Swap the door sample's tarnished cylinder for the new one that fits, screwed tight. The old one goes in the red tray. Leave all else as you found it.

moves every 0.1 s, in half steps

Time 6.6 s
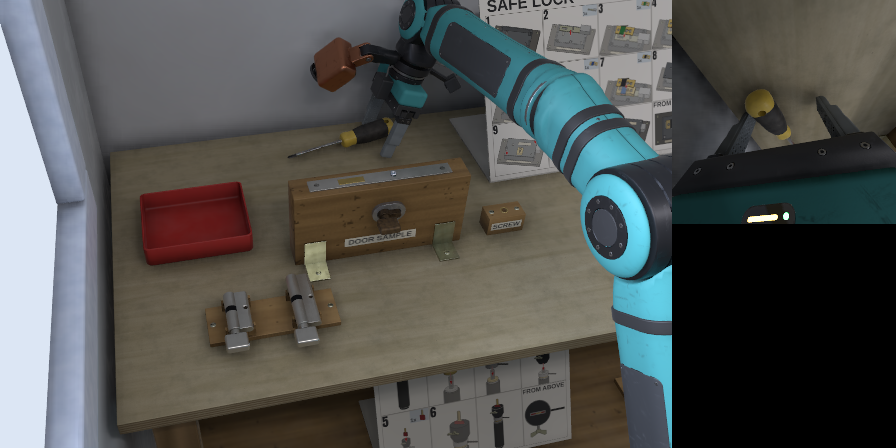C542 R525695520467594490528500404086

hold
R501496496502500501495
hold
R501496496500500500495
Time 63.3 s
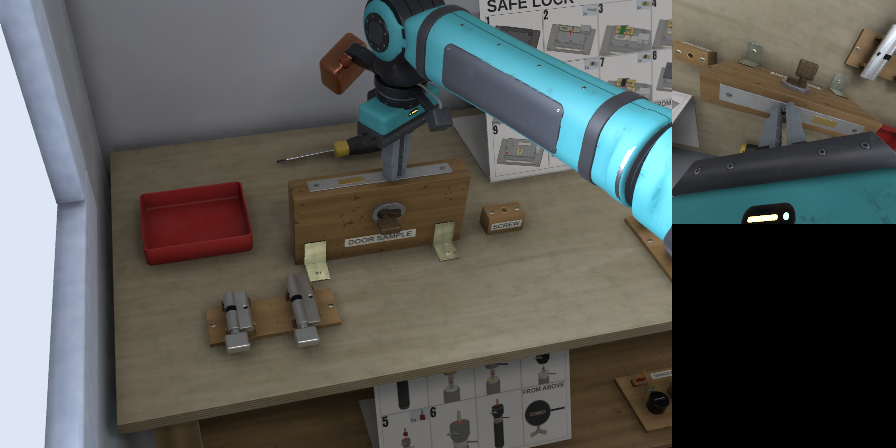C542 R526664458501600500434500425008

R498496499499372502500
R496496499499370502500
R496496499501370503500
R496496499499370502500
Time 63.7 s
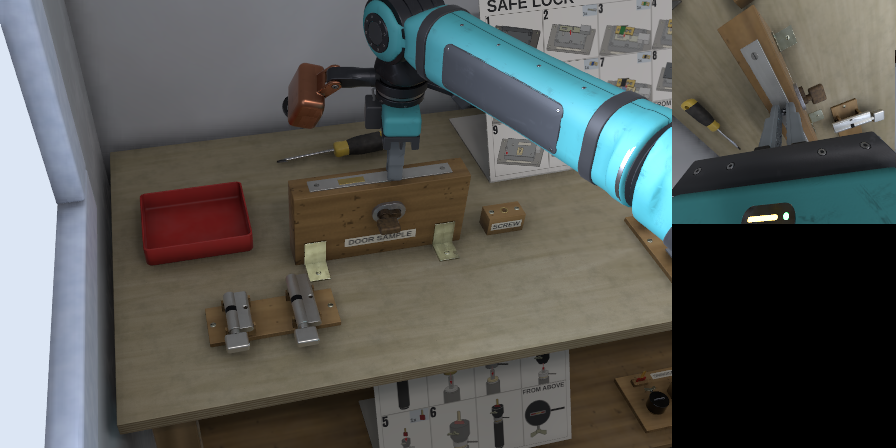C542 R526664458501600500510500400008

R496496499499372502500
R496496499497372501500
R497496497499372502500
R499496497499370502500
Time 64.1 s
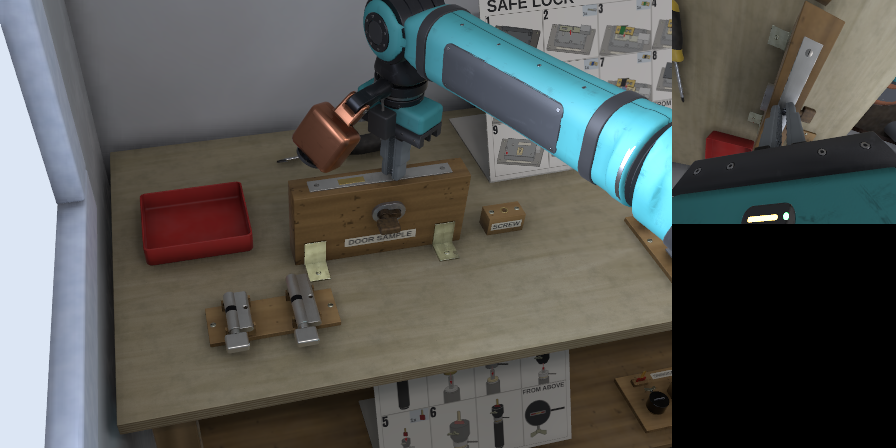C542 R526664458500600500579500438008

R497496497499370502500
R499496497498372499500
R499496497498400499500
R499496497500442500500
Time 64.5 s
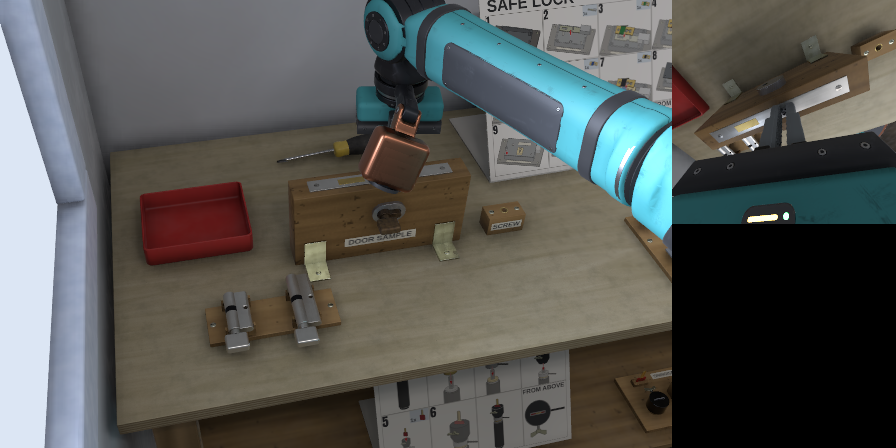C542 R526664458500600500600500505008

hold
R499494497
R499492497
hold
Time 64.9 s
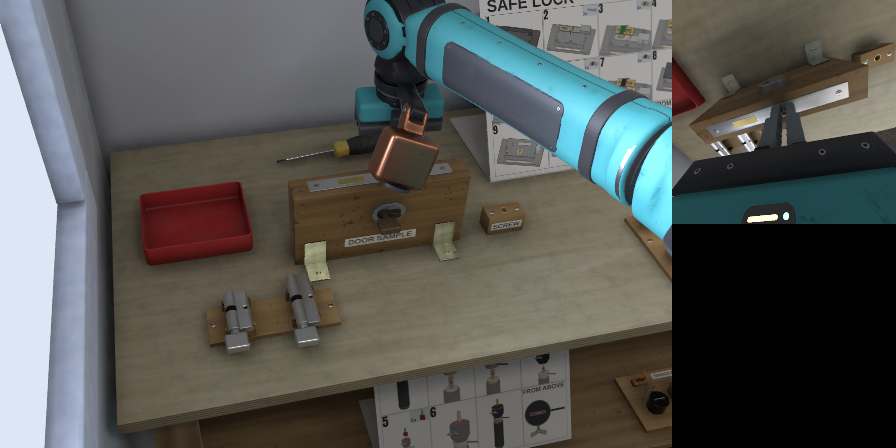C542 R526664458500600500599500510008

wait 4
R499496496
hold
hold
R499492496
R499468496
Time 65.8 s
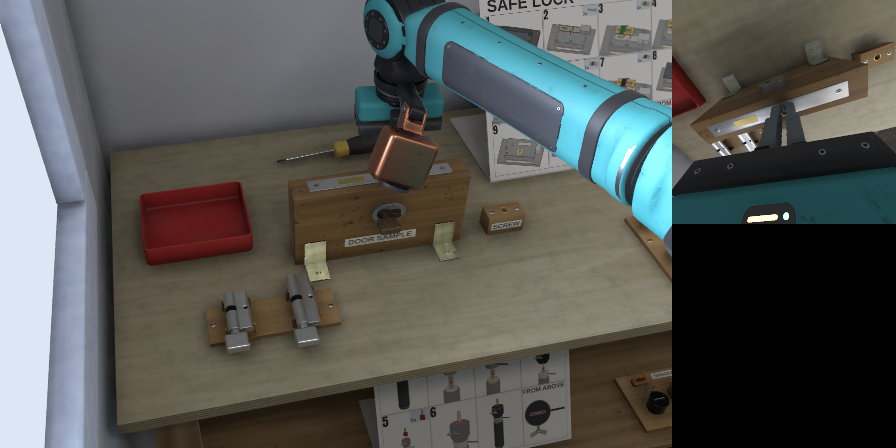C542 R526663458500600500600500510008

R501440496
R501418496500502500500
R507418498500512500500
R525442502500546500500
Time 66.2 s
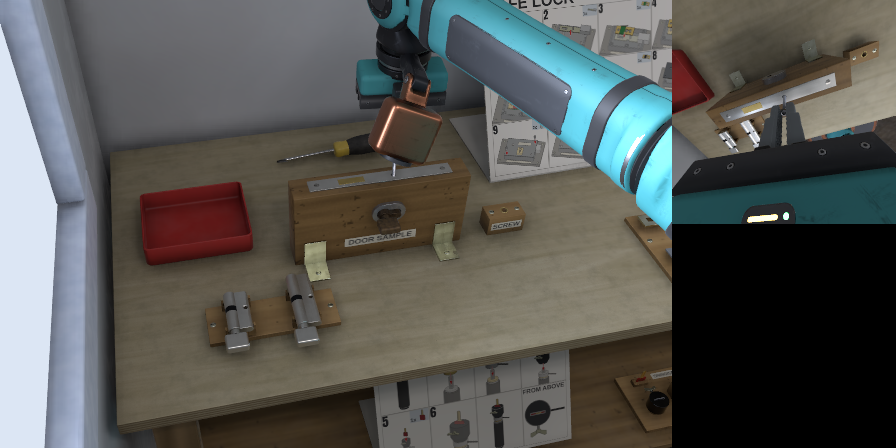C542 R526652458500600500600500508008

R545470505500584500500
R559492508500612500500
R565498508502620501500
R565498508502620501500
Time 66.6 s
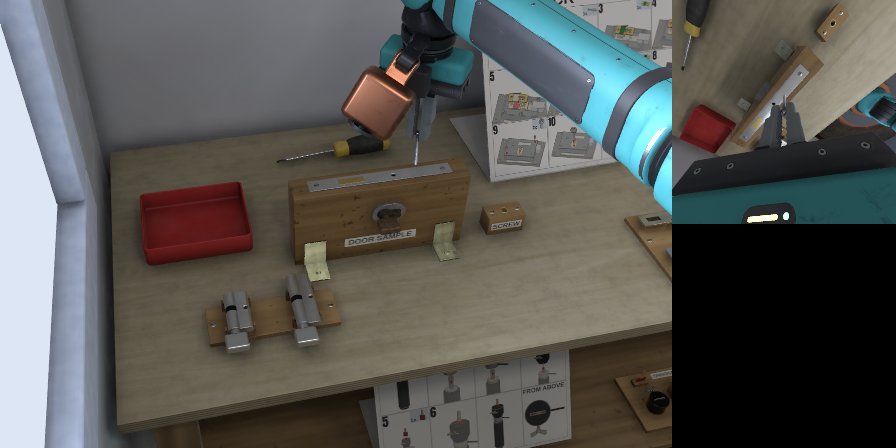C542 R535649460500600499586500450008

R566498507502620501500
R563500508500622500500
R563500508500622500500
R565498508501622498500
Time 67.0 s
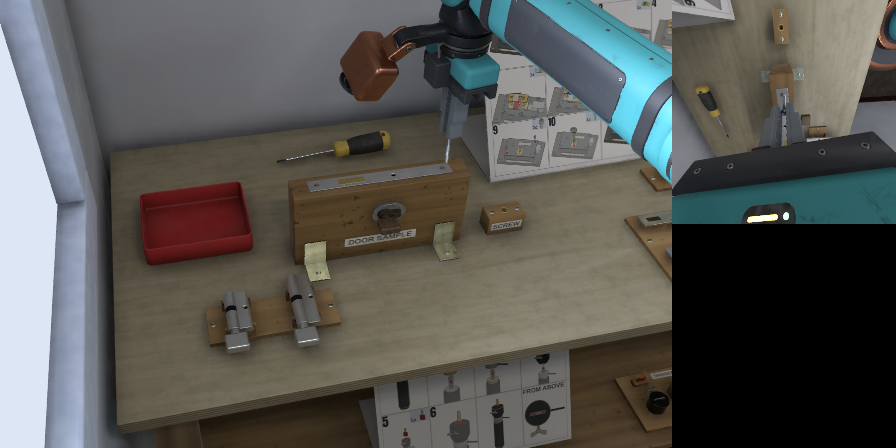C542 R546649462500600499527499404008

R566498507501622498500
R566500507501622498500
R563506508503622499500
R565522508503622499500
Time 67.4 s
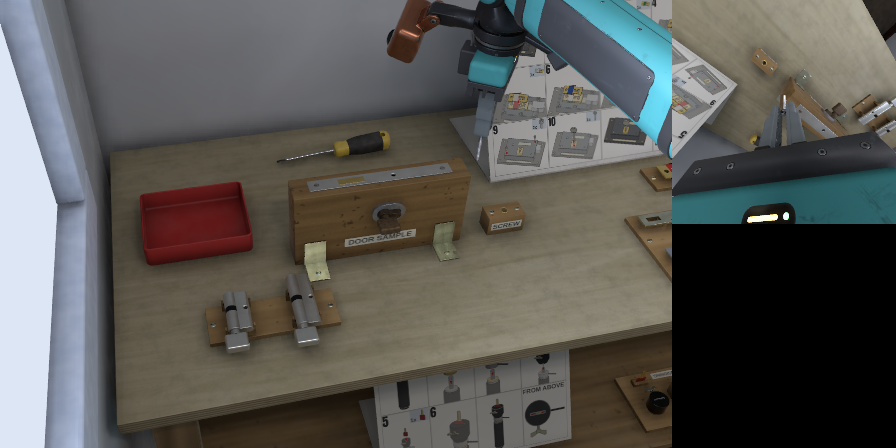C542 R558649463500600499453499412008

R564544510501620498500
R561568509501612498500
R552582508501598498500
R535592504503566499500
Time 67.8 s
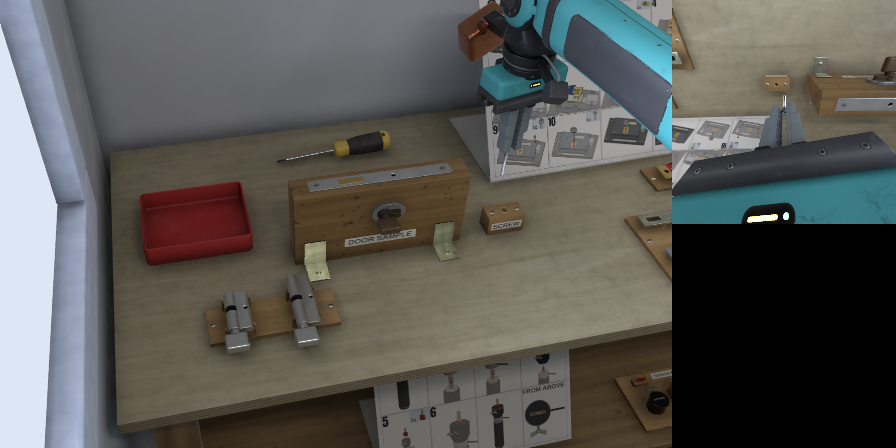C542 R569660466500600499407499464008

R519592500503534499500
R507566498501512498500
hold
R501504496
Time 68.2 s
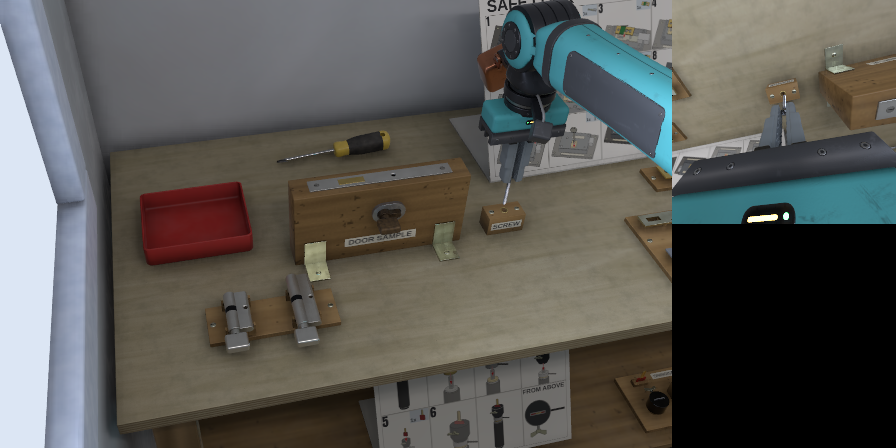C542 R571673466500600499402500479008

hold
hold
hold
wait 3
R503504499
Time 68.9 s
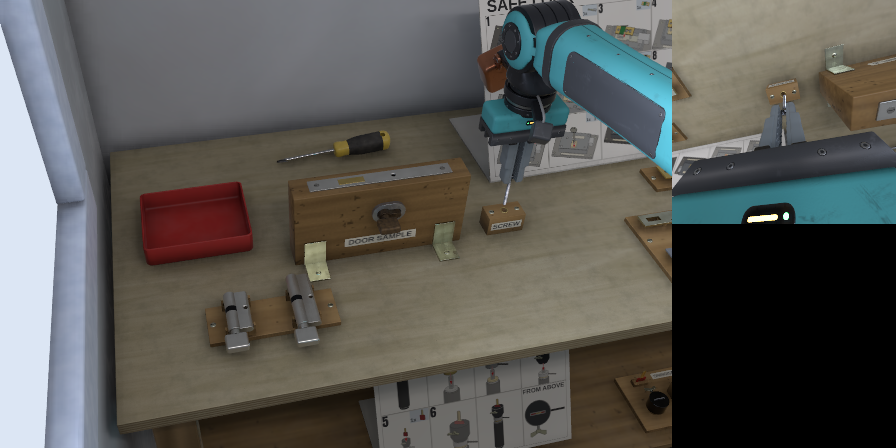C542 R571673466500600500402500479008

R504510499
R504516499
R503520499
R501530498
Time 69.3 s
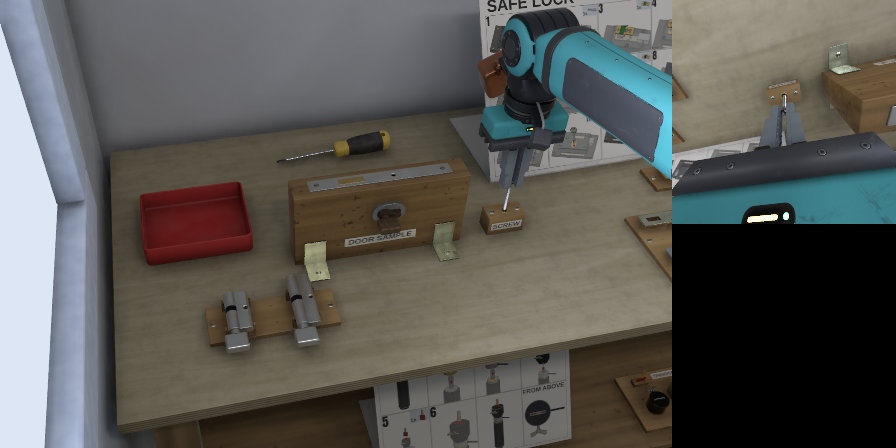C542 R572677466500600500402500479008

R501538498
R499538497
R499532496
R499520496
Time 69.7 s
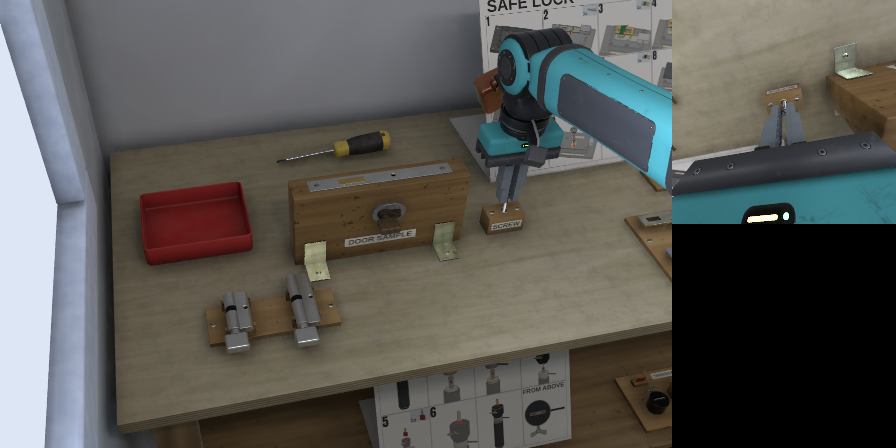C542 R571684466501600500402500479008

R501506496501500503514
hold
hold
R501498498
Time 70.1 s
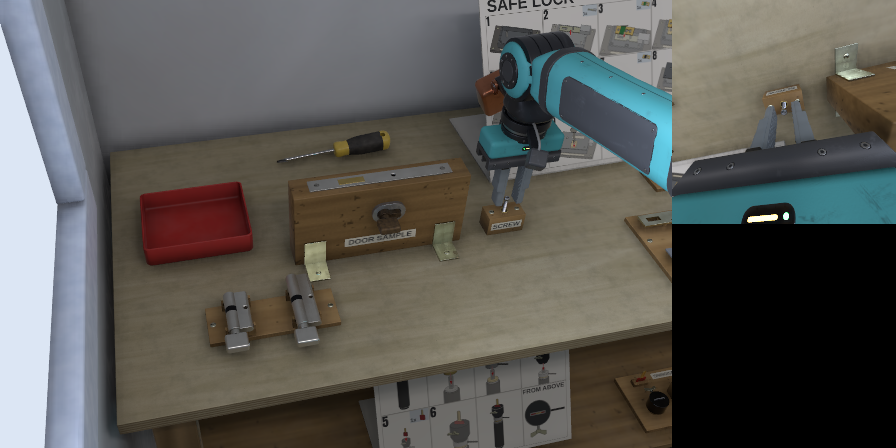C542 R571684466499600500402499479022

hold
hold
hold
R501474498501500498500
R500452494501500498524
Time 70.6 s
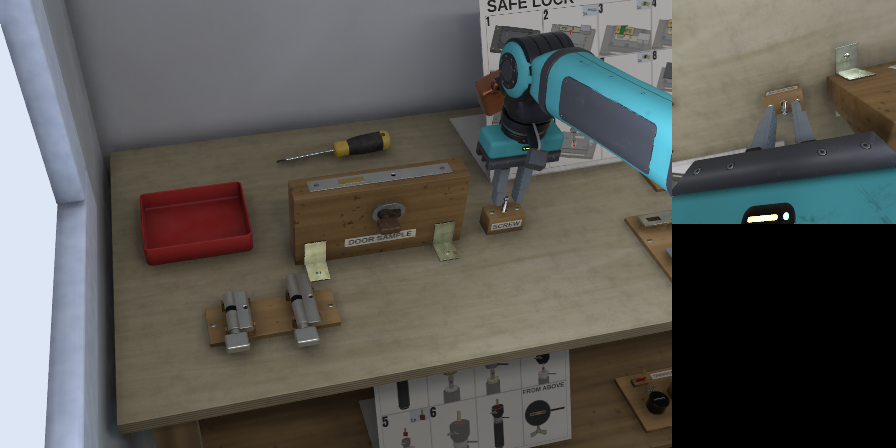C542 R572683466500600500402500479022

R492434476506500500500
R484432456514500503500
R472432430522500504500
R461436418528500506500
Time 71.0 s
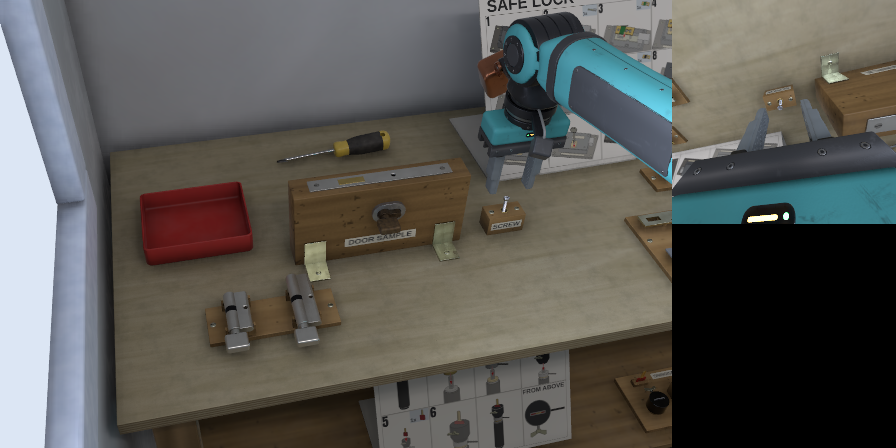C542 R569672460499600507402500479046

R445448423528500506500
R428464434524500504500
R405486451520500505500
R389500465516500504500
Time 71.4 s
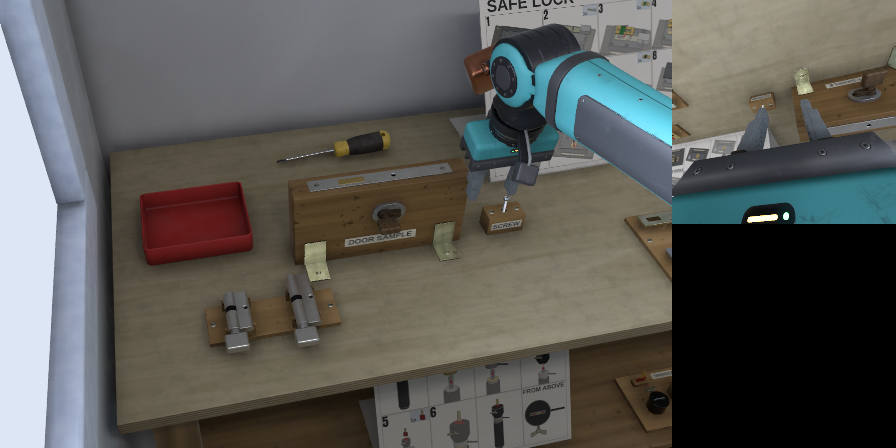C542 R557665448497597522402501479046

R379510471513500505500
R375514474511500504500
R375516476511500504500
R381514476511500504500
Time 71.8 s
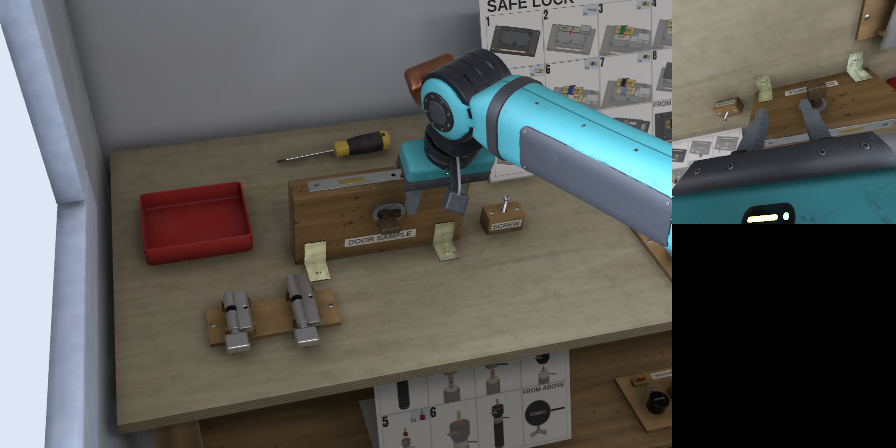C542 R535667443495595530402501480046

R419508484
R458504491
hold
R501498498
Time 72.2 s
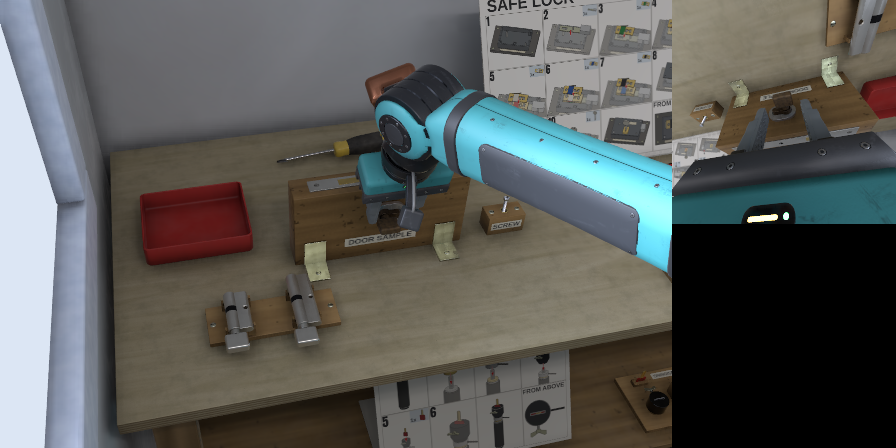C542 R524669441494594533402501480046

hold
hold
hold
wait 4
R502498501
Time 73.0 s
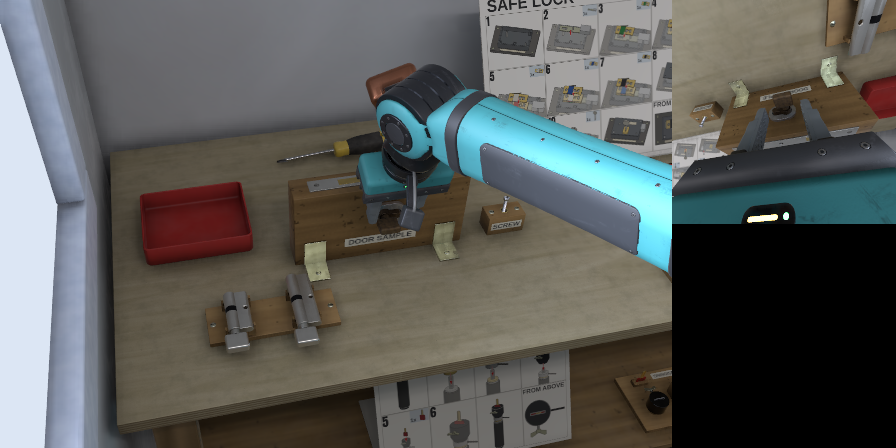C542 R524669441494594533402501480046

hold
hold
hold
R502510501502500501500
R501522504
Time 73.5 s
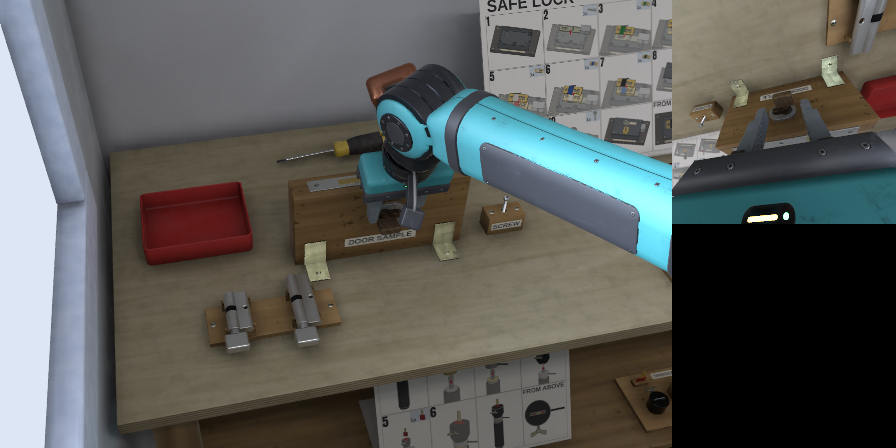C542 R524669442494594533402500480046

R500532506
R500532506
R502528507
R502524507
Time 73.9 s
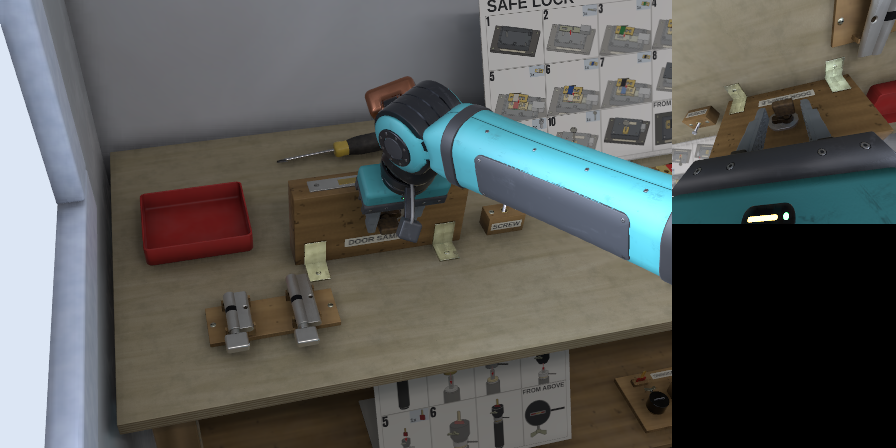C542 R524675443493594534402500480046

R501516504
hold
hold
R501498498502498501460
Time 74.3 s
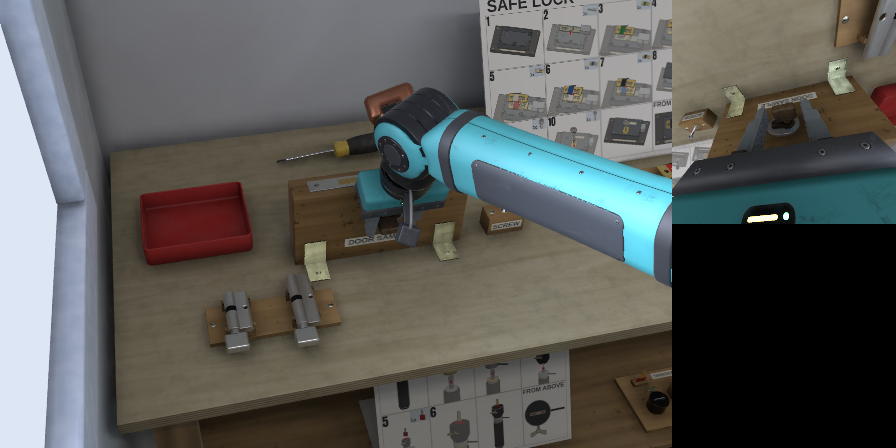C542 R524678444493594534402500480046

R501498498500498500460
R501498498500500500460
R501496498500500500490
R501496498500500500490
R501496498500500500490
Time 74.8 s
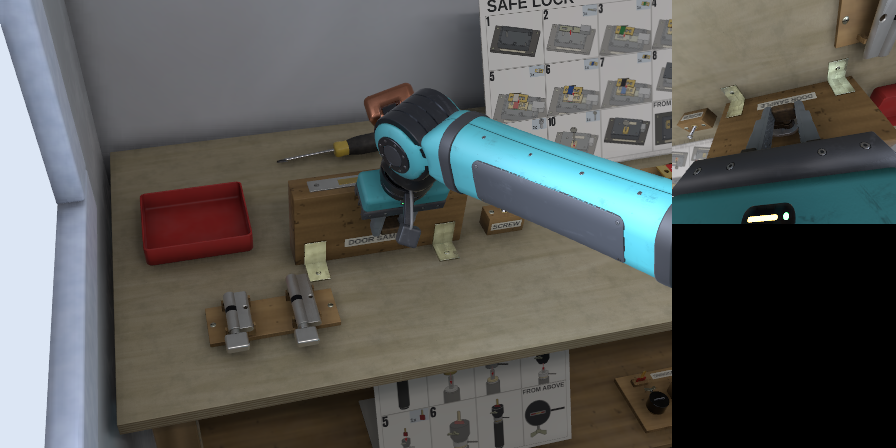C542 R524678444493594534402500479030

hold
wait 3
R503498491
R505498480
R508496467
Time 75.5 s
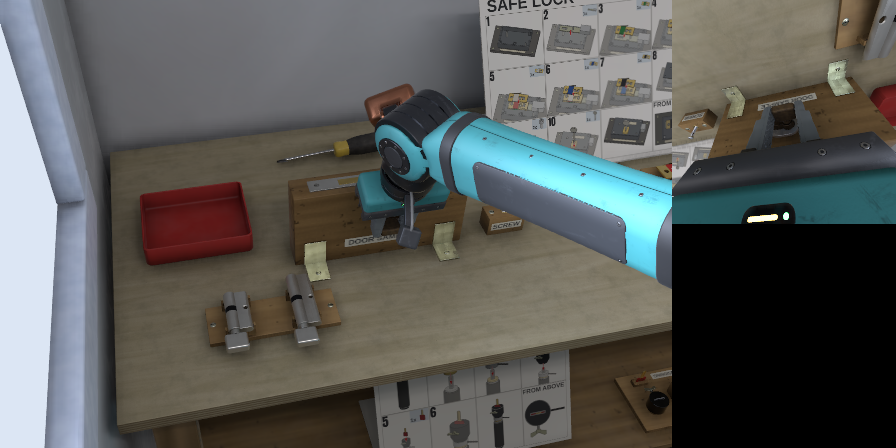C542 R524678443493594534402501479030

R509496457
R512496449
R512498443
R513498439
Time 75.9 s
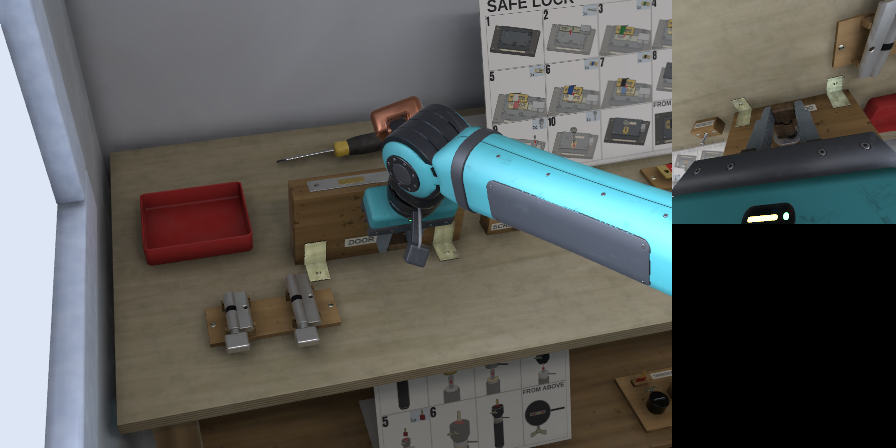C542 R526678435493594534402500479030

R513492439
R511462451
R507428469
R496400488
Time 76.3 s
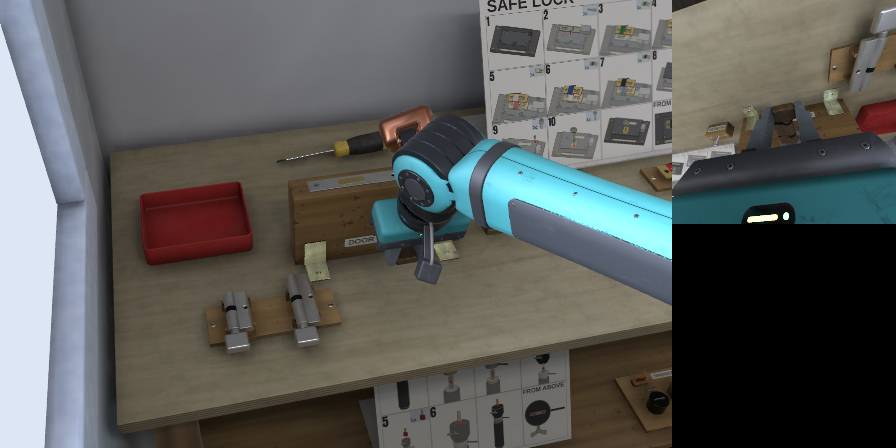C542 R528673426493594534402500479030

R481398506
R453422530
R428450553
R408474567
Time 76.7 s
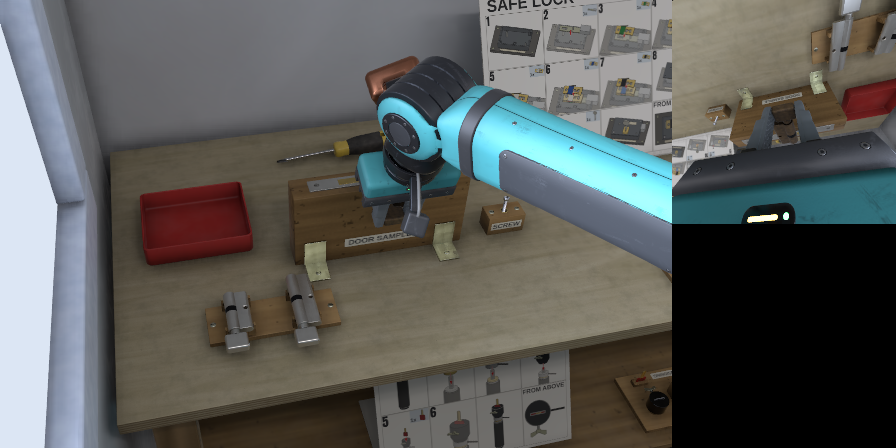C542 R521658430493594533402501479030

R401482575
R398486576
R396486575
R395488573
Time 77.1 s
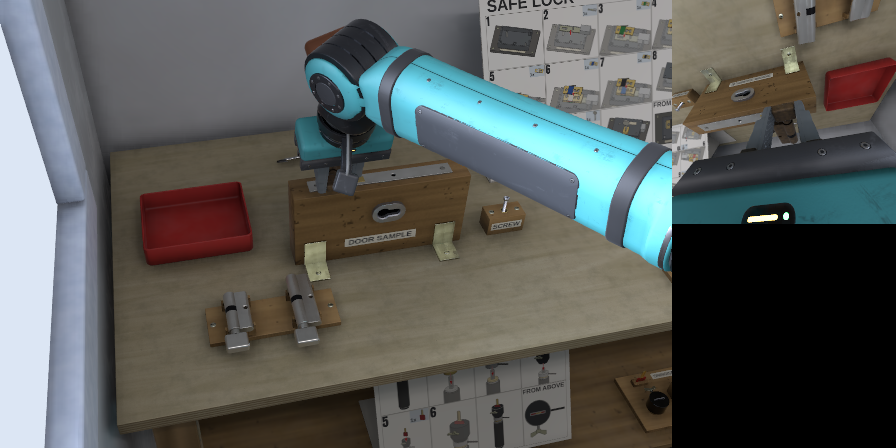C542 R502656444494594533402501479030

R395490568
R392494553
R389500532
R382508504
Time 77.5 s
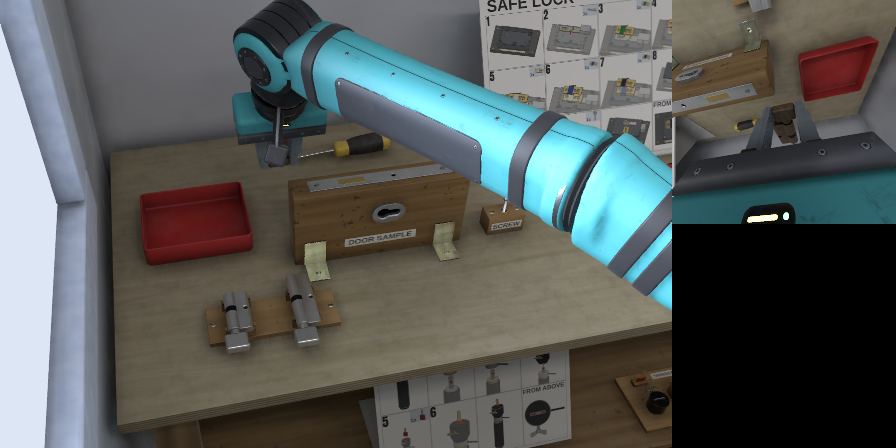C542 R483655454494594533402501479030

R380514485
R376518473
R380522472
R397536484
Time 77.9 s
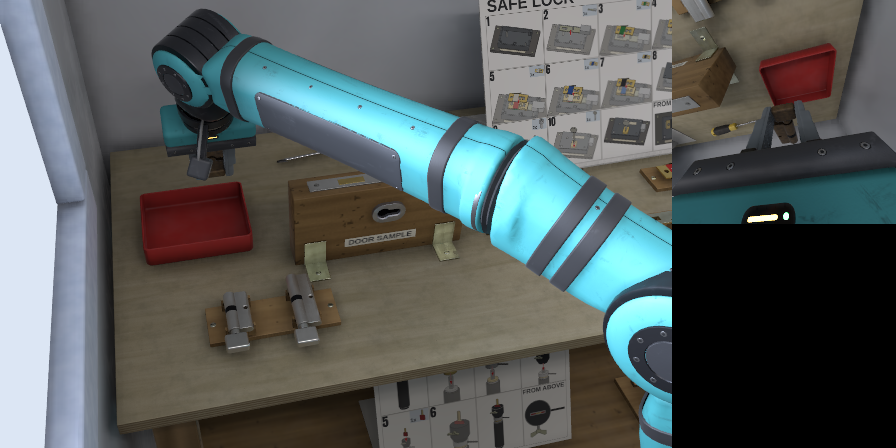C542 R461659451494594533402501479030

R420556499
R448580522501498503500
R473592535
R491568531
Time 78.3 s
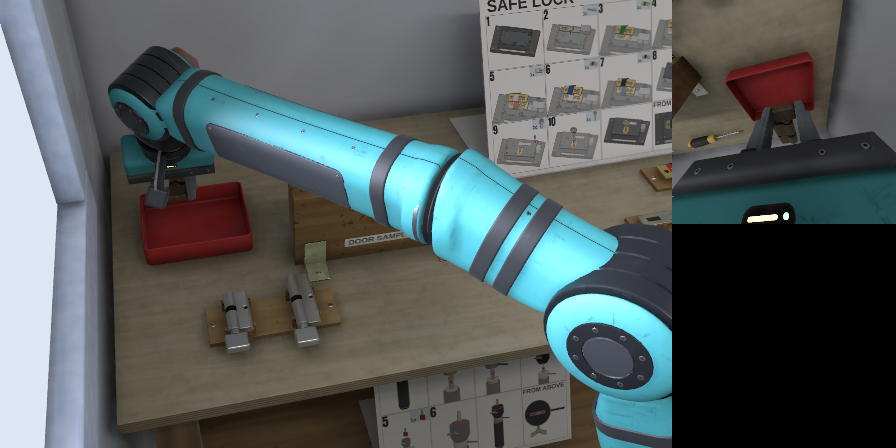C542 R449672454493594533402500479030

R498532516
hold
hold
hold
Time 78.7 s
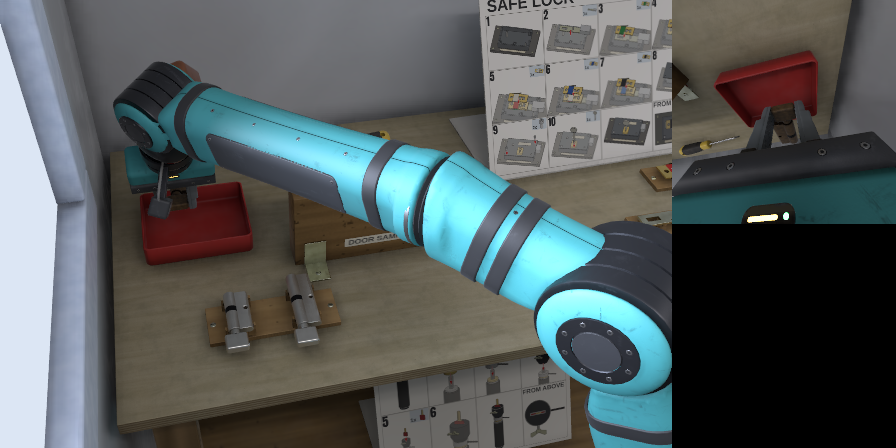C542 R448677456493594534402500478030

hold
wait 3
R503514499
R503534499
R503552499
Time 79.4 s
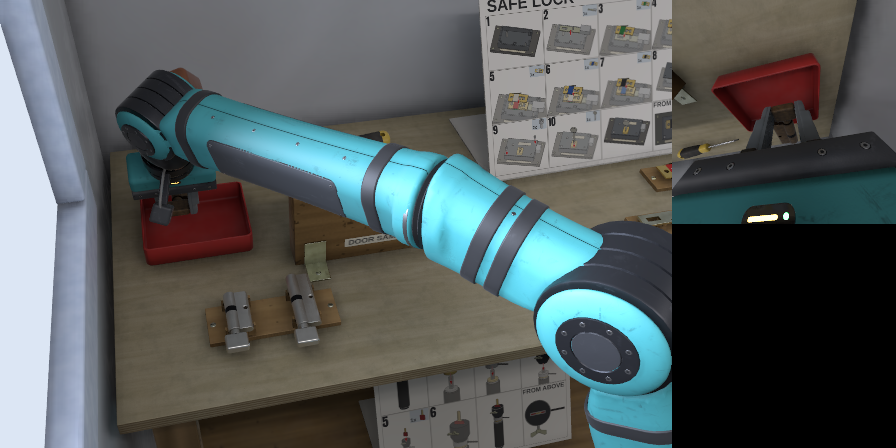C542 R448681456493594534402500479030

R503558499
R503560499
R503560499
R503546499
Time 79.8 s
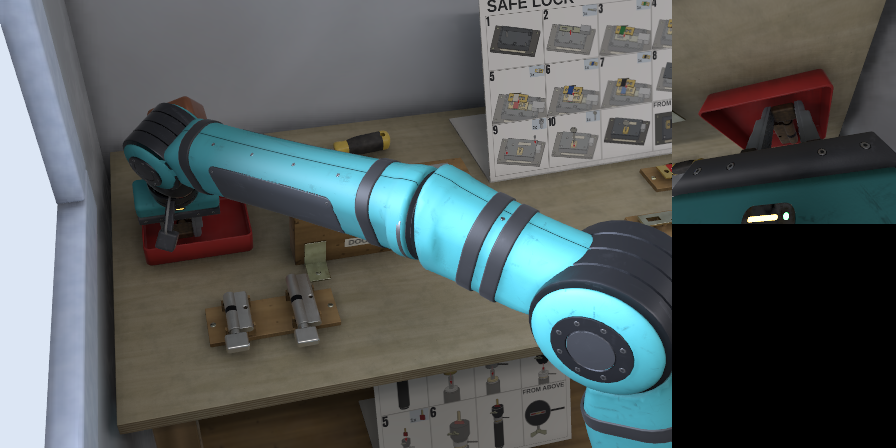C542 R448693456493594534402500478030

R501530498
hold
R501504498500502500514
hold
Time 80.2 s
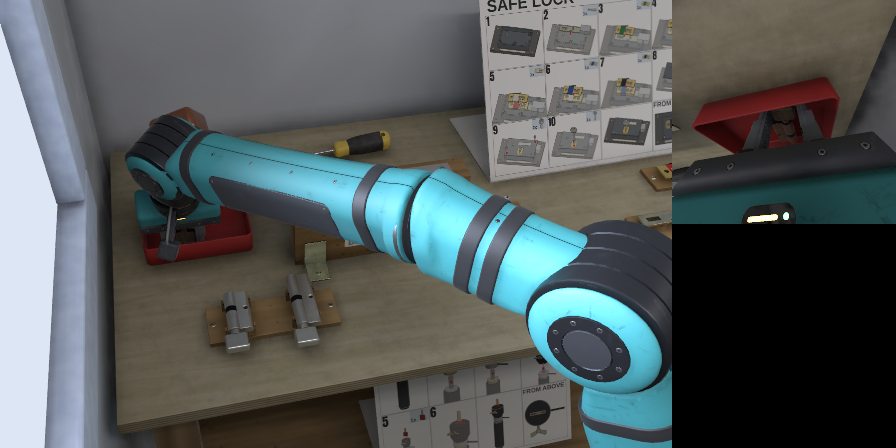C542 R448695456493594533402500479044

hold
hold
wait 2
R501462498
R503426497500500500504
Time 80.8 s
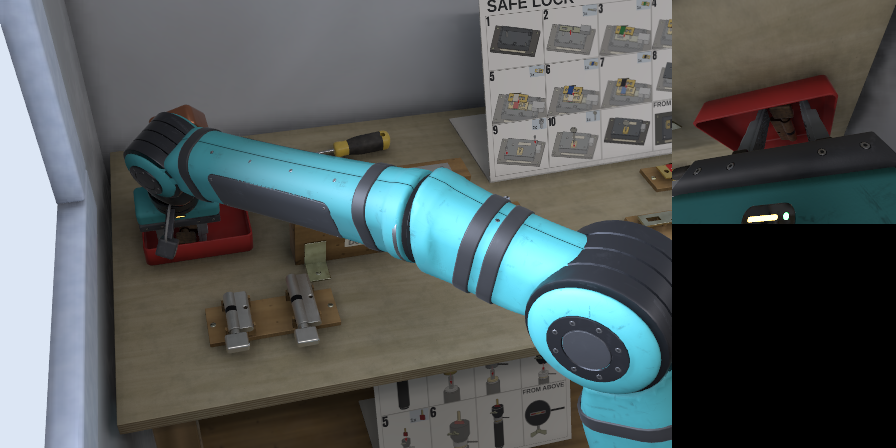C542 R448693456493594533402500479045

R506396489
R509392482498500499500
R513392469496500499500
R519394458494500498500
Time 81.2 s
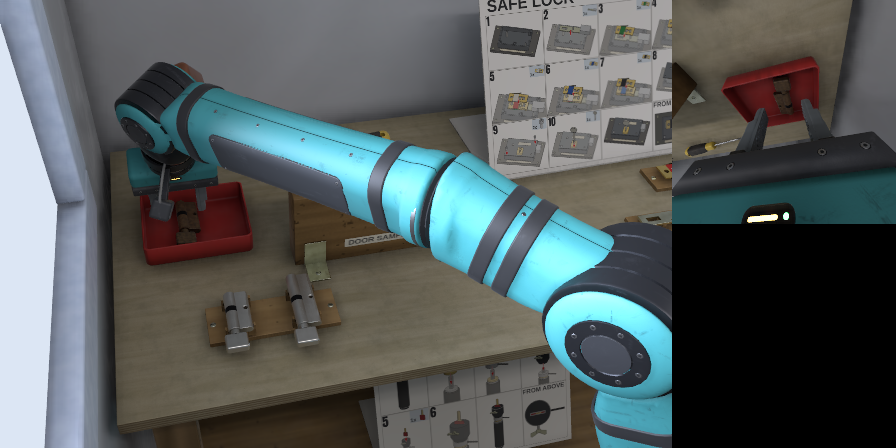C542 R450674452493594532402500479048

R525402447494500498500
R530412439492500499500
R536434424488500498500
R541452410482500496500
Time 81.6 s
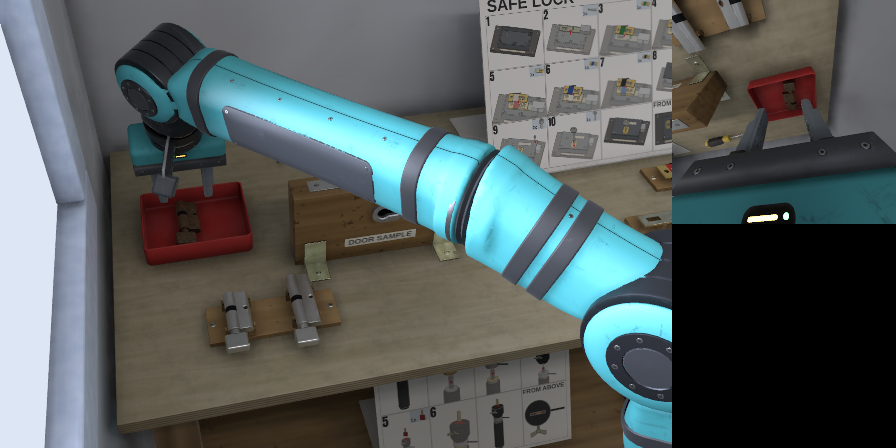C542 R456660441494596527402500479048

R547472398480500495500
R549490394479500494500
R548510396480500495500
R545530404482500496500
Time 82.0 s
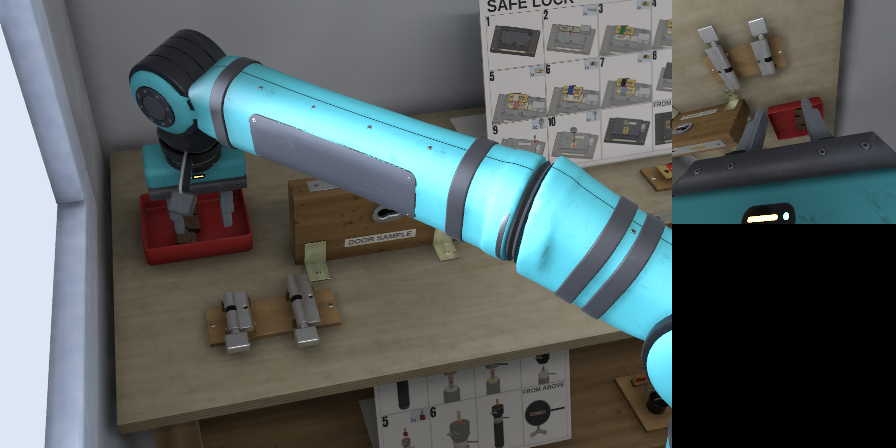C542 R464659422497599515402500479048

R539556414486500497500
R537574422488500498500
R534586429490500499500
R532586435
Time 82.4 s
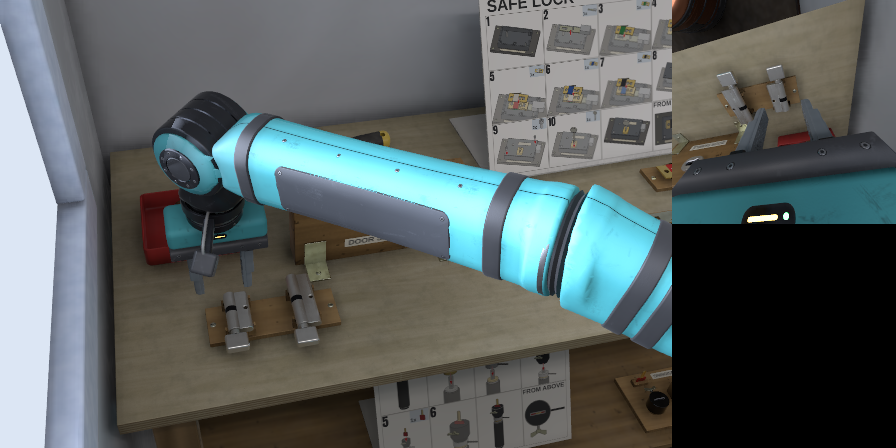C542 R470672409499600508402500479048

R523558455496500499500
R513526477
R504504495
hold
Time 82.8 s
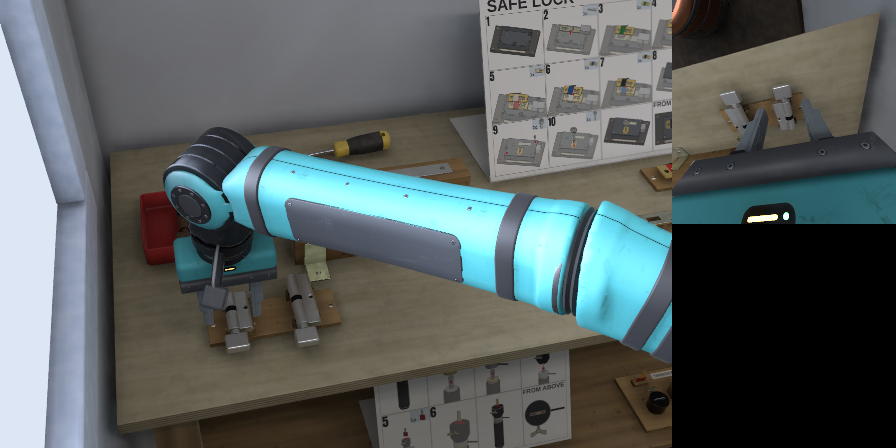C542 R472678405499600507402501479048

hold
hold
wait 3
R504520495515500505500
R505544491529500508500
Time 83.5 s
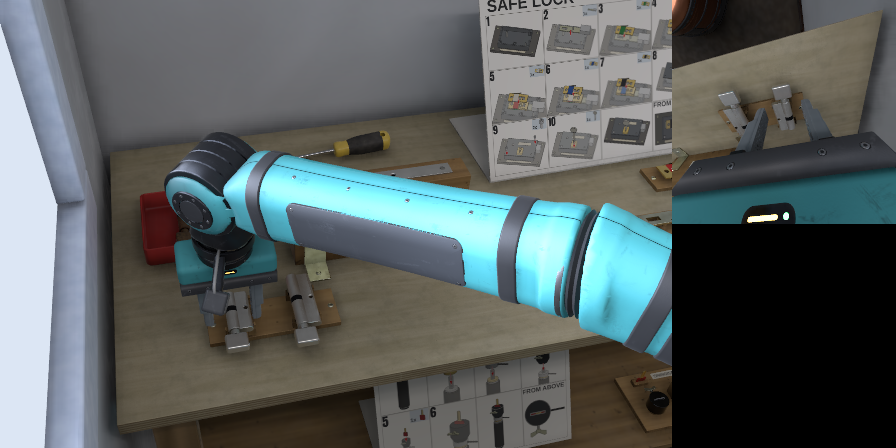C542 R472680404498599512402500479048

R507556487537500509500
R503556491533500508500
R501548498525500507500
R501540503518500504500
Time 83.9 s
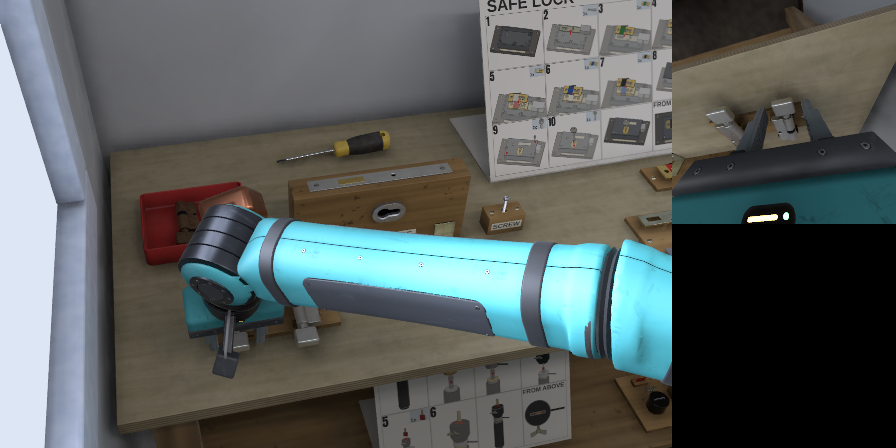C542 R472690403493595530402500480048

R501522504
hold
hold
R503498499
R503498499500500500460
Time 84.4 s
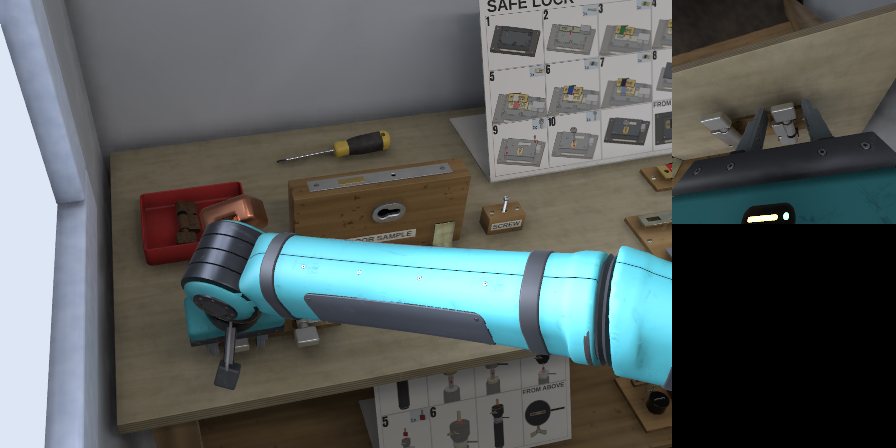C542 R472692404493594533402500480048

R503498499500500500460
R502498501500500500462
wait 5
R502498501
hold
hold
R502478501
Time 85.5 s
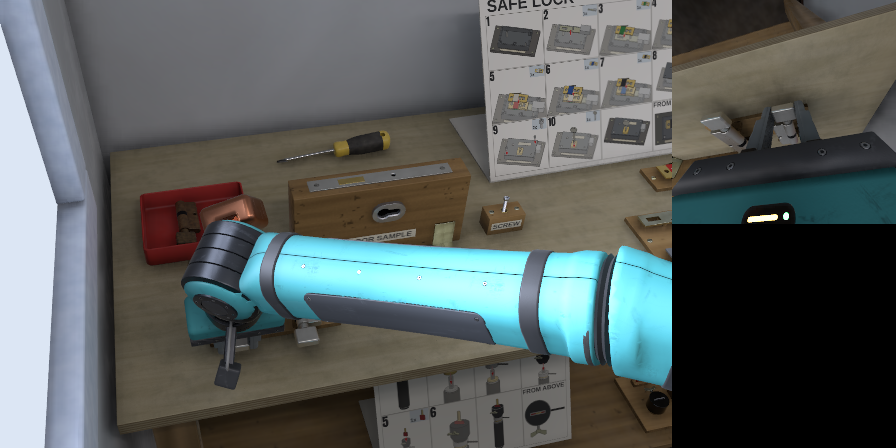C542 R473692404493594533402500479030

R506458502502500501500
R521448507
R542452513
R572464524
